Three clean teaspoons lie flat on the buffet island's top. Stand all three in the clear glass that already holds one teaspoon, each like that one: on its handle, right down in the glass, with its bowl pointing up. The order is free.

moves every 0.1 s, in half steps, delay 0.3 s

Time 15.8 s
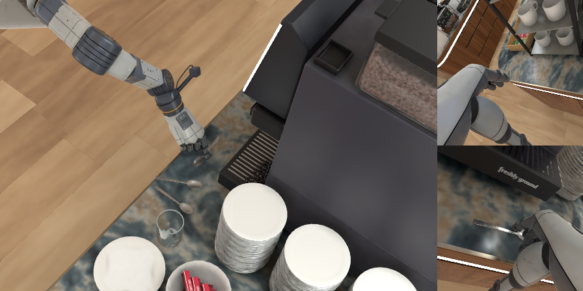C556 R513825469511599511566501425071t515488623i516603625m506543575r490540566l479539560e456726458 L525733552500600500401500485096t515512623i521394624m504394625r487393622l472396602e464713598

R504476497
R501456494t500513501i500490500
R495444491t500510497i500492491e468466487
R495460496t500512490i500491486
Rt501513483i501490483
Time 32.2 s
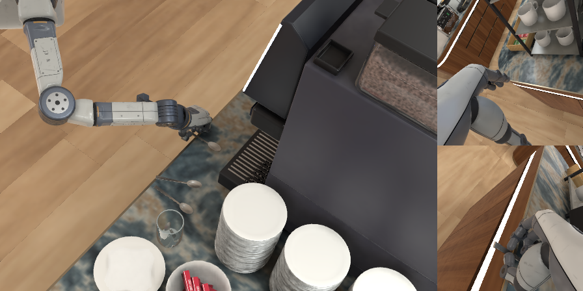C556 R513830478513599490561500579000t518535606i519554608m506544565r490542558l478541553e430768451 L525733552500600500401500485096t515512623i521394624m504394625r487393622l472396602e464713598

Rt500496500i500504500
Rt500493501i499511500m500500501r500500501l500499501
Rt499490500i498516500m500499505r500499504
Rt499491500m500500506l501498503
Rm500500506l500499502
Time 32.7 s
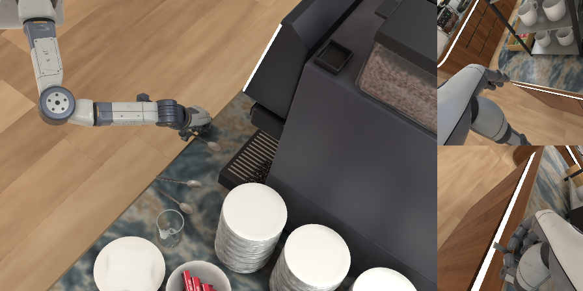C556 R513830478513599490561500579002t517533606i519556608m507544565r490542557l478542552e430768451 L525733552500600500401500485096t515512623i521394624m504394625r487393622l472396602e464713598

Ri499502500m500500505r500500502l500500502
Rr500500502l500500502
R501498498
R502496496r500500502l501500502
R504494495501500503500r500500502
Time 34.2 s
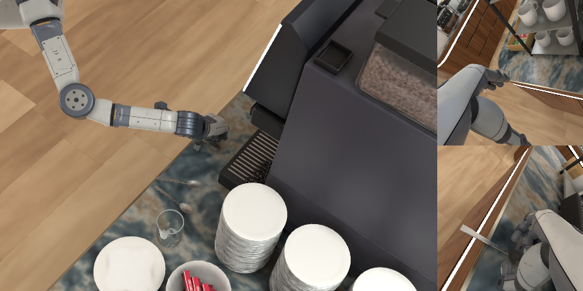C556 R523827469507600495561500579021t517522606i517572608m506543574r490540566l479539560e443771458 L525733552500600500401500485096t515512623i521394624m504394625r487393622l472396602e464713598

hold
hold
hold
R500502500500492500500
R501508503500484500500
R500510504500488500500
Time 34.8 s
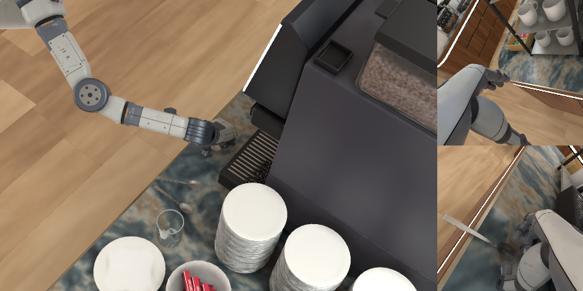C556 R527827466505600496561500579021t517522606i517572608m506543574r490540566l479539560e449770462 L525733552500600500401500485096t515512623i521394624m504394625r487393622l472396602e464713598

R499512502
R498512499
R500512500
R501512498
R500500500i500501500
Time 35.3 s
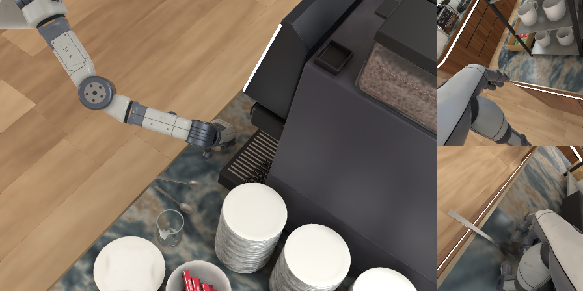C556 R527829467505600496554500584021t517522606i517572608m506543574r490540566l479539560e452770464 L525733552500600500401500485096t515512623i521394624m504394625r487393622l472396602e464713598

R498498499
hold
hold
hold
hold
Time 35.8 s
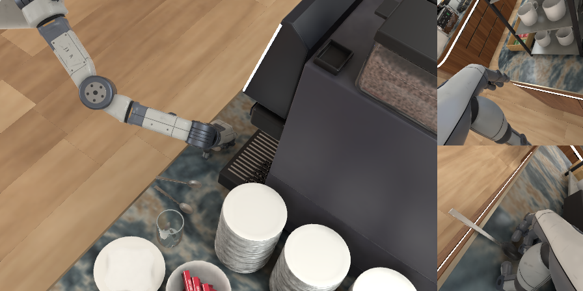C556 R527830467505600496554500584021t517522606i517572607m506543574r490540566l479539560e452771464 L526733552500600500401500485096t515512623i521394624m504394625r487393622l472396602e464713598

R501500498t501505500i501495500
hold
hold
Rt500502500i500495500
hold
Rt500502500i500496500
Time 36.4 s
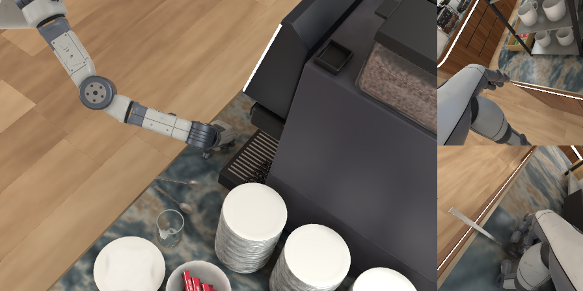C556 R527830466505600496555500584016t517525606i518568607m506543574r490540566l479539560e452771464 L525733552500600500401500485096t515512623i521394624m504394625r487393622l472396602e464713598

Rt500503500i500495500
Rt500503500
Rt500503500i500495500
Rt500502499i500498499l500500499
R500502500t501506497i501494497m500500498r500500497l500500498
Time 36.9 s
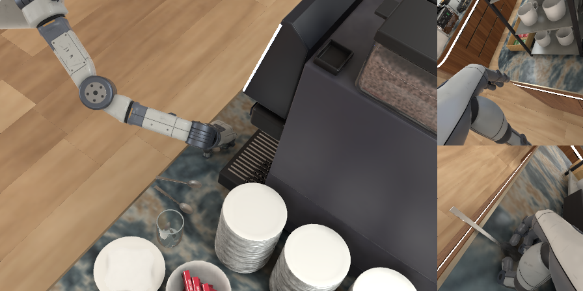C556 R527830467505600496554500584011t517528606i518563607m507543574r490540566l479539560e452771464 L525733552500600500401500485096t515512623i521394624m504394625r487393622l472396602e464713598

R500504500t501510495i502491495m500500497l501500497
Rt501510495i502490494m500500497r500500497
Rm500500497r500500497l501500497
Rm500500497r500500497
Rm500500497r500500497l500500497
Rm500500497r500500497
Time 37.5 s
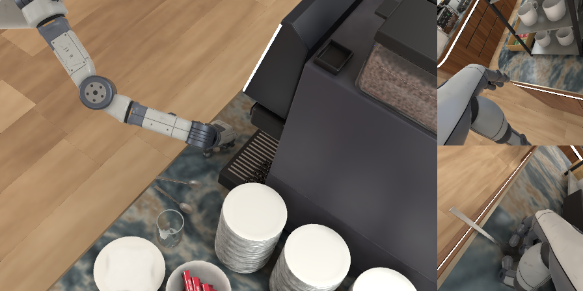C556 R527830466506600496555500584008t518530607i518562608m507543571r490540563l479539557e452771464 L525733552500600500401500485096t515512623i521394624m504394625r487393622l472396602e464713598

hold
Rm500500497r500501498l500501498
R500500500
R500488500
R500472500499500497500m500501498r499501499l500501499
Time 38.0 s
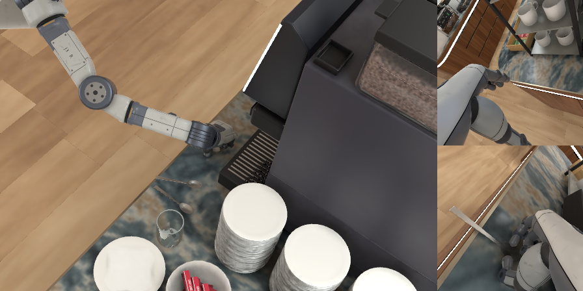C556 R527830466505600496555500584008t518530607i518562608m507543566r491540559l479539554e452771464 L525733552500600500401500485096t515512623i521394624m504394625r487393622l472396602e464713598

R499452497495500491500
R497440492491500487500
R493428483485502480500m500501499r500501499l500501499
R491426478484502477500
R493452486491500487500
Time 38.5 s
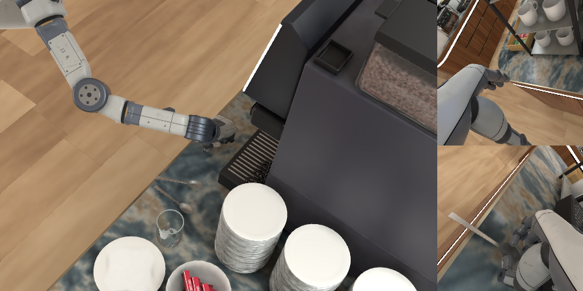C556 R527822466510599494555500584009t518530607i518562608m507544563r490541557l479541552e449770461 L525733552500600500401500485096t515512623i521394624m504394625r487393622l472396602e464713598

R499486497497500496500r500501499
hold
hold
R494478484494500493500
R489456468489502486500
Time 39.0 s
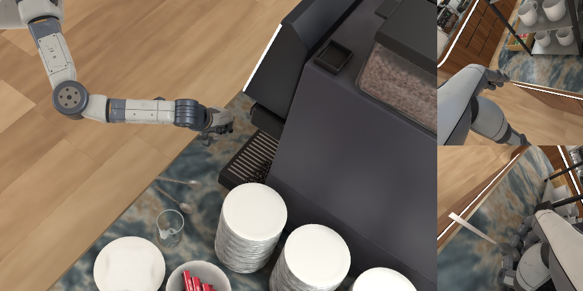C556 R527810462521596484555501583009t518530607i518562608m507545562r490542556l478542551e440764453 L525733552500600500401500485096t515512623i521394624m504394625r487393622l472396602e464713598

R484442455484504482500
R481440447482504478500e446424461
R483450452484502482500e455428470
R487464463486500487500e467468486
R489470464488500488500e472514498
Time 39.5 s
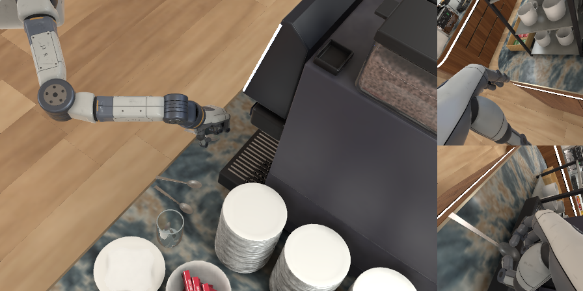C556 R524800454532592475557502582009t518530607i518562608m507545562r490543556l478542551e433758448 L525733552500600500401500485096t515512623i521394624m504394625r487393622l472396602e464713598

R487470458486502487500e472534502
R481462442481504484500e468546507
R475454426476504480500e467546509
R472452418475504479500e464538510
R472456416473504478500e469532510
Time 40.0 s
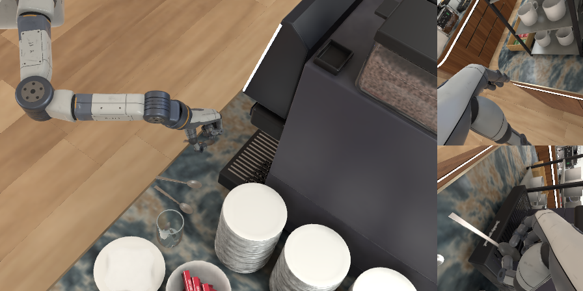C556 R521790443544582463558505581009t518530607i518562608m507545562r490543556l478542551e423753444 L526733552500600500401500485096t515512623i521394624m504394625r487393622l472396602e464713598

R473462416470506479500
R474468419470506479500
R477472427470506479500
R478478434471506482500
R481480442469506481500
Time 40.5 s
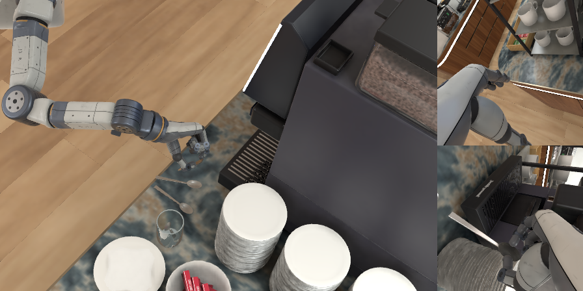C556 R514777420557560443563512576009t518530607i518562608m507545562r490543556l478542551e414764447 L525733552500600500401500486096t515512623i521394624m504394625r487393622l472396602e464713598

R483484452469506481500
R488490465473506483500t499510494i502490495
R492494474476506486500
R496496485481506489500
R497498492485504490500
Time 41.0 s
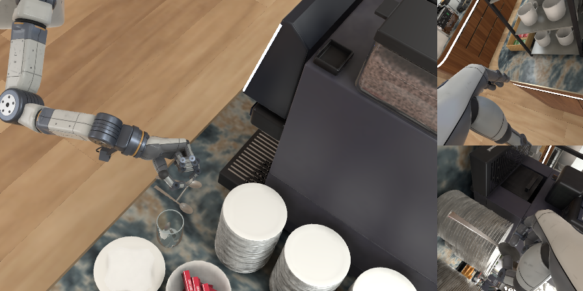C556 R509771404562531428570520569009t518530607i518562608m507545562r490543556l478542551e410771450 L525733552500600500401500485096t515512623i521394624m504394625r487393622l472396602e464713598

R499500497491502496500
hold
hold
R490514511498500499500
R482532520
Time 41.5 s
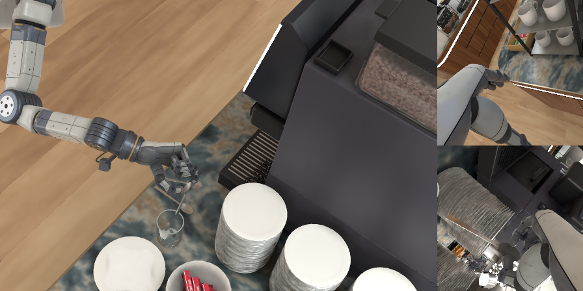C556 R508769400561516422574524563009t517530607i518562608m507545562r490543556l478542551e407775453 L525733552500600500401500485096t515512623i521394624m504394625r487393622l472396602e464713598

R481554513
R483568499
R485580490
R485582489
R487572490
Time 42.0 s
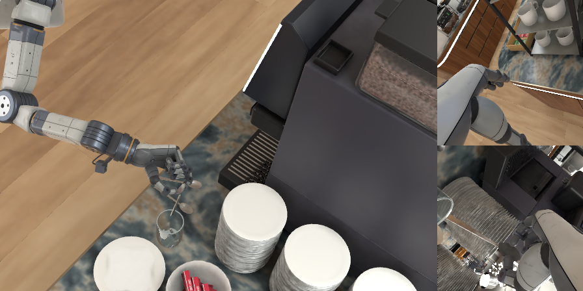C556 R505778403561515422574524563009t517530607i518562608m507545562r490543556l478542551e404779457 L525733552500600500401500485096t515512623i521394624m504394625r487393622l472396602e464713598

R489560490
R491546491
R494534495
R498518499
R500506500
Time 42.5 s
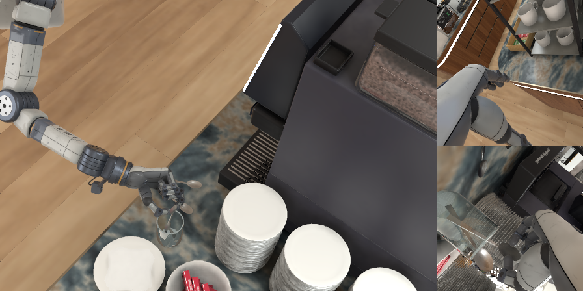C556 R501797400561515422574524563009t517530607i518562608m507545562r490543556l478542551e402785462 L525733552500600500401500485096t515512623i521394624m504394625r487393622l472396602e464713598

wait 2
R500500500t500507496i501492496
R500502500t500503499i500497499
Rt500499500i500501500
R500500500t500496500i500503500
Rt500494500i500506500
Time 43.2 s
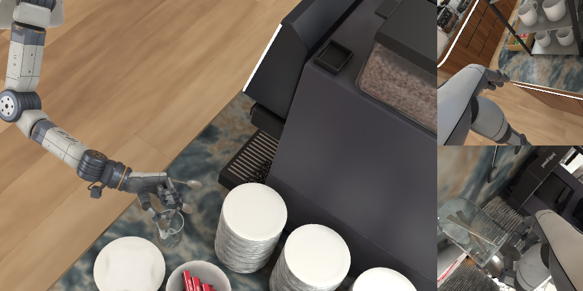C556 R501801400561515422574524563009t517530607i518562608m507545562r490543556l478542551e403787464 L525733552500600500401500485096t515512623i521394624m504394625r487393622l472396602e464713598

Rt499492500i499509500m500499505r500500503l500499504
Rm500498507r500499504l500499503
Rt499498499m500499508r500498507l501498506
Rm500500506r500499504l500499503
Rm500500505r500500504l500500503
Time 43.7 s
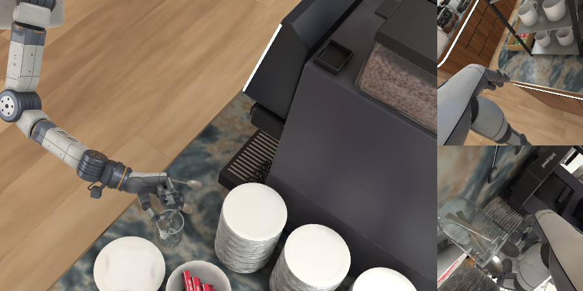C556 R501801400561515422574524563016t517525607i518566608m507545563r490543556l478541551e403787464 L525733552500600500401500485096t515512623i521394624m504394625r487393622l472396602e464713598

Rr500500502l500500502
Rr500500502
R500496500r500500502
R499482502r500500502l501500501
R496466503r500499501
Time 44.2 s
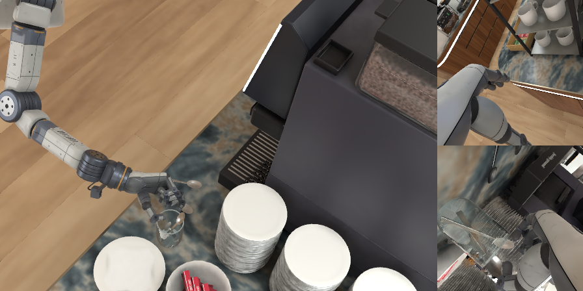C556 R501801400561515422574524563021t516522606i517572608m507544573r490541563l478540557e403787464 L525733552500600500401500485096t515512623i521394624m504394625r487393622l472396602e464713598

R490450511r500499501
R485444522502502501500l500500501
R483448525507510503500
R488460521513520506500
R496476514516526508500
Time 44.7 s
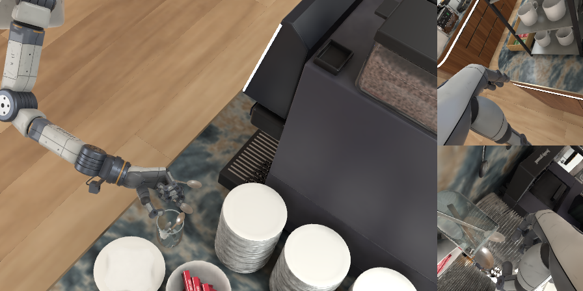C556 R500794401561515422574524563021t516522606i517572608m507543574r490540566l479539559e400785462 L525733552500600500401500485096t515512623i521394624m504394625r487393622l472396602e464713598

R501488507519530507500
R505494504519532507500
R506496505520532505500
R507496508520532505500
R508496511521532503500
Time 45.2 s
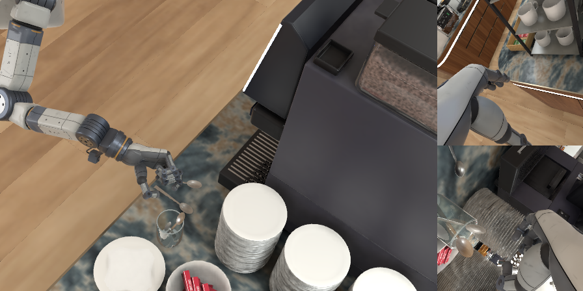C556 R497785405545528415583522551021t516522606i517572608m507543574r490540566l479539560e400784462 L525733552500600500401500485096t515512623i521394624m504394625r487393622l472396602e464713598

R508498511519532502500
R508500511519530502500
R509502513520530501500
R511504514521532499500
R511504514521532499500
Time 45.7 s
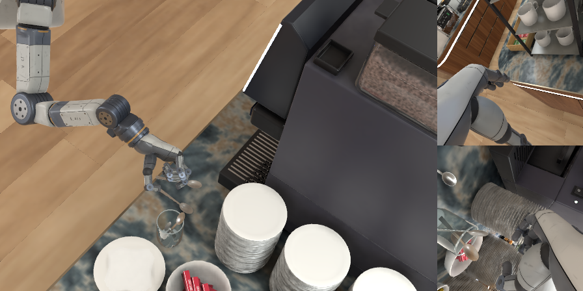C556 R497785407520544412594518530021t516522606i517572608m507543574r490540566l479539560e413787463 L525733552500600500401500485096t515512623i521394624m504394625r487393622l472396602e464713598

R511504514519530498500
R510506516520530496500
R512508517520532496500
R512508517518530495500
R512510517517530493500
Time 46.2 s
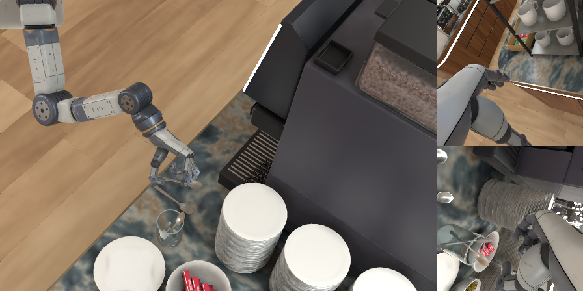C556 R499786411493561421599514502021t516522606i517572608m507543574r490540566l479539560e425787464 L525733552500600500401500485096t515512623i521394624m504394625r487393622l472396602e464713598

R512510517518532491500
R512512517518532491500
R511514519518530491500
R511514519516530490500
R510514516514530489500
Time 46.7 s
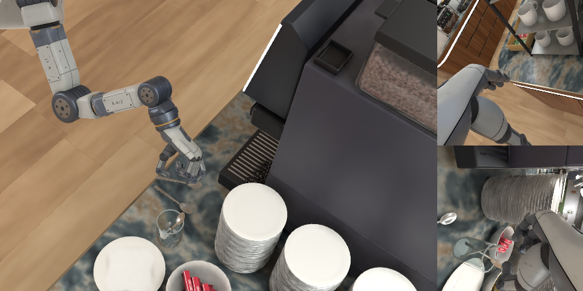C556 R501789416476574438596510474021t516522606i517572608m507543574r490540566l479539560e437786467 L525733552500600500401500485096t515512623i521394624m504394625r487393622l472396602e464713598

R510516516514532489500
R512518517514532489500
R511518519515530487500
R509520518513530486500
R510520516511532485500
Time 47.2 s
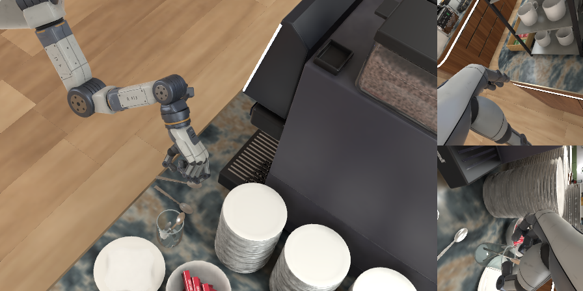C556 R504794422468585459585507449021t516522606i517572608m507543574r490540566l479539560e445785473 L525733552500600500401500485096t515512623i521394624m504394625r487393622l472396602e464713598

R510522516511532485500
R508522515510532485500
R508524515510532485500
R508526515509532482500
R507526514506530483500
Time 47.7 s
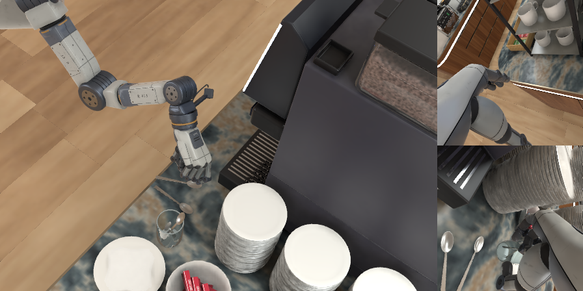C556 R507799427471593479567504426021t516522606i517572608m507543574r490540566l479539560e451786479 L525733552500600500401500485096t515512623i521394624m504394625r487393622l472396602e464713598

R507530514506532483500
R507530512506532483500
R506530512506530483500
R506530512504532482500
R504532511504532482500
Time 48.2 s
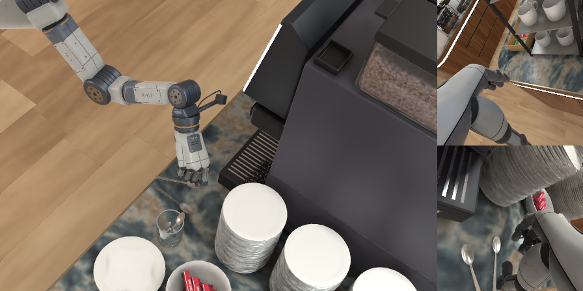C556 R510807432483598493543502410021t516522606i517572608m507543574r490540566l479539560e452788486 L525733552500600500401500485096t515512623i521394624m504394625r487393622l472396602e464713598

R505534509502532481500
R503534508501532483500
R504534506501530483500
R502534505500530482500
R500532504498526486500
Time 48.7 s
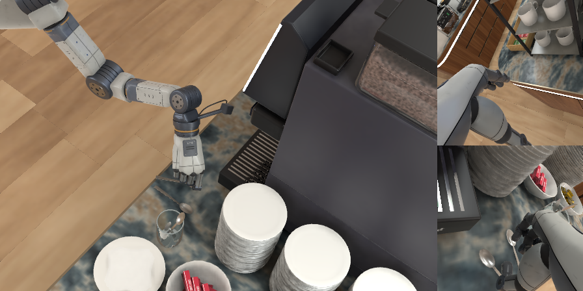C556 R512815435499600500514501401021t516522606i517572608m507543574r490540566l479539560e453791492 L525733552500600500401500485096t515512623i521394624m504394625r487393622l472396602e464713598

R501526503499522488500
R502520501498516490500
R501514503499512493500e493504501
R499508502500508496500
hold
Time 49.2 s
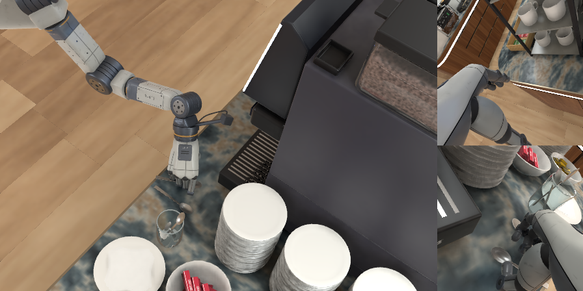C556 R513824436514599499488500401021t516522606i517572608m507543574r490540566l479539560e452793497 L525733552500600500401500485096t515512623i521394624m504394625r487393622l472396602e464713598

hold
hold
R500502500
R498506504
R499510506e493504497
R499510506499498502500e492504494
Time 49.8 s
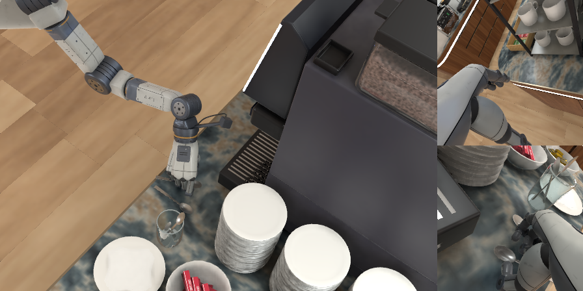C556 R513826436517598497483500402021t516522606i517572608m507543574r490540566l479539560e451793498 L525733552500600500401500485096t515512623i521394624m504394625r487393622l472396602e464713598

R499510502e494504495
R499512502e495502496
R500512500e495502496
R500510500e496502494
R500510500
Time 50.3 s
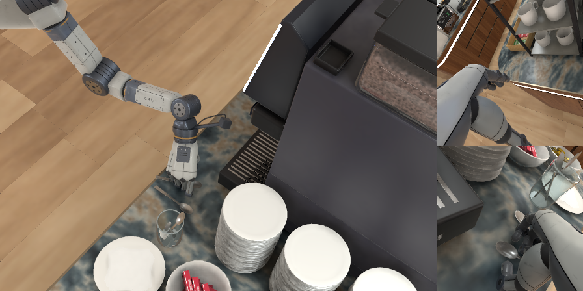C556 R513829437517599497483500401021t516522606i517572608m507543574r490540566l479539560e449794497 L525733552500600500401500485096t515512623i521394624m504394625r487393622l472396602e464713598

R500500500t501500500
hold
hold
hold
hold
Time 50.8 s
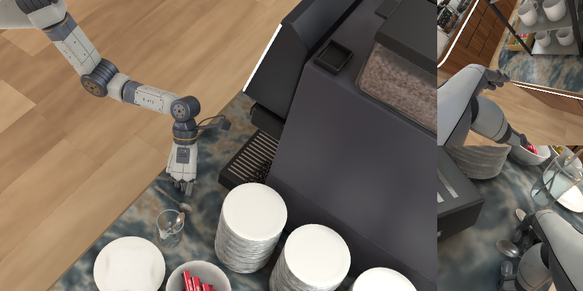C556 R513830437517599497483500401021t517522606i517572608m507543574r490540566l479539560e448795496 L525733552500600500401500485096t515512623i521394624m504394625r487393622l472396602e464713598

Ri499501500
Rt500505500i500495500
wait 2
Ri500495500
Rt500501500i500495500
Rt501502500i501495500
R500502500t501503500i501495500
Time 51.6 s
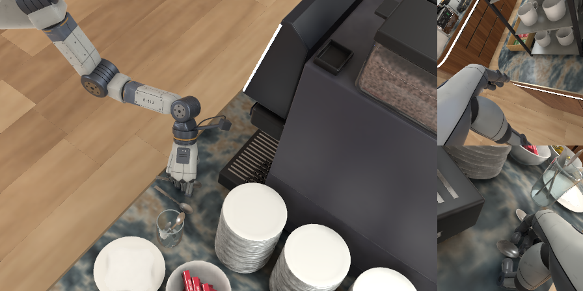C556 R513830437517599497483500401014t517526606i517567608m507543574r490540566l479539560e448795496 L525733552500600500401500485096t515512623i521394624m504394625r487393622l472396602e464713598

Rt500504500i500495500
Rt500499500i500499500
Rt500503499i501497498m500500499r500500499l500500499
R499504502t500503498m500500497r500500497l500500498
Rt500505498i500496498l500500497
R500504500i501494498m500500497r500500497
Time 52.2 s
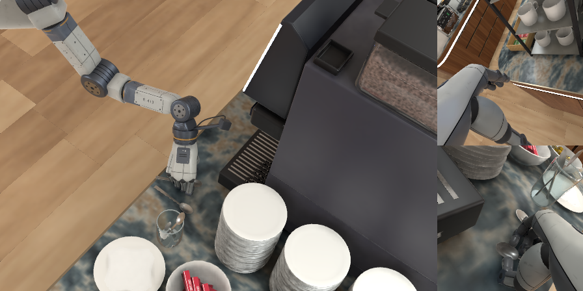C556 R513830437517599497483500401009t517528606i518561608m507543574r490540566l479539560e448795496 L525733552500600500401500485096t515512623i521394624m504394625r487393622l472396602e464713598

Rt500504498i501493497m500500497r500501498l500501498
Rt500505498i501492497r500501498l500501498
hold
Rt500506497i501491496m500500498r500501498l500500498
hold
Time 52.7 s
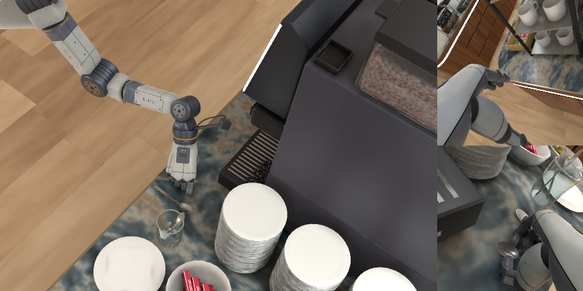C556 R513830438517599497484500401008t518530606i518562608m507544570r490540563l478540557e448795496 L525733552500600500401500485096t515512623i521394624m504394625r487393622l472396602e464713598

Rt500507496i502490495m500500498r499501498l500500498
R500502500t500508496i502489495m500501498r499501498
R500492500
R500476500501502498500t500509496i502488494m500501498r500501498l501501499
R501458498499504493500
R499446497497506488500t501510495m500500498r500501498l500501498
R498436495493508481500
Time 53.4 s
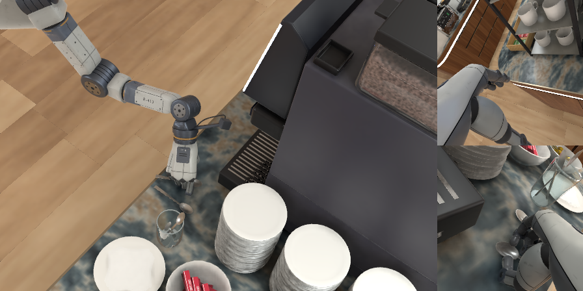C556 R513829438517599497483500401009t518530607i518562608m507545566r490542559l478540553e448795496 L526733552500600500401500485096t515512623i521394624m504394625r487393622l472396602e464713598

R498434490493508477500
R497458492496506485500
R499486497
hold
hold
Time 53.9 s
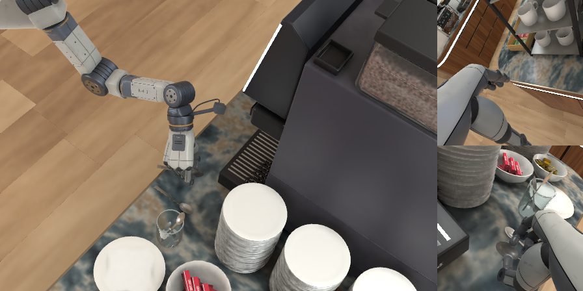C556 R513813436531595492477499403009t518530607i518562608m507545563r490543557l478542551e449795497 L525733552500600500401500485096t515512623i521394624m504394625r487393622l472396602e464713598

hold
R499470497497500492500
R498442495493498481500
R498424490491498473500
R496418485489498468500
R494420475487498467500
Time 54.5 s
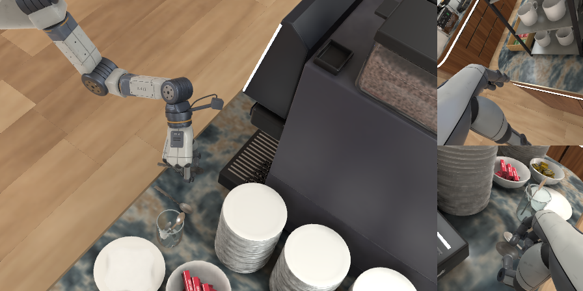C556 R513808435536593490477499403009t518530607i518562608m507545563r490543557l478542551e449795497 L526733552500600500401500485096t515512623i521394624m504394625r487393622l472396602e464713598

R491426467487498467500e488504483
R489432462485498466500e484504482
R490438460486500464500e483506485
R489448457485500466500t499511494i502488493m500501499r500500499
R490454455483500465500
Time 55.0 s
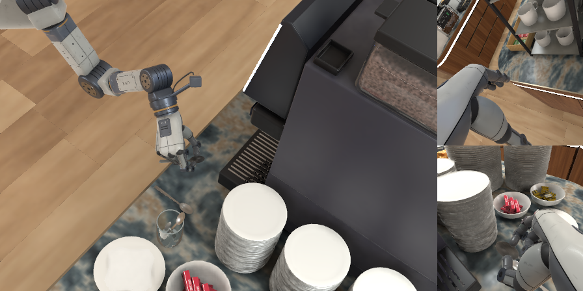C556 R512786429562576482478494403009t518530607i518562608m507545563r490543557l478542551e447796496 L525733552500600500401500485096t515512623i521394624m504394625r487393622l472396602e464713598

R488462455483500465500
R488468456482500467500
R489474457482502467500
R492480461482502467500
R492486465481502466500
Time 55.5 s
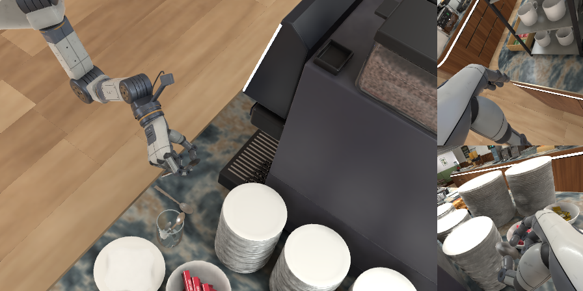C556 R510772417582550473476487404009t518530607i518562608m507546563r490543556l478542551e442797492 L525733552500600500401500485096t515512623i521394624m504394625r487393622l472396602e464713598

R492490470480502468500
R493494477482504472500
R496496485484504473500
R499498493486502478500
R499500497490502484500
